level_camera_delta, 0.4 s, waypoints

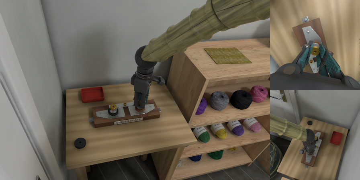R 71 609 616, 0 100 1, -35 1 -94, 21. Base. Camera 1512, 5 66 75, 100 -7 0

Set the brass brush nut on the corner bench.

R500500500499401499490
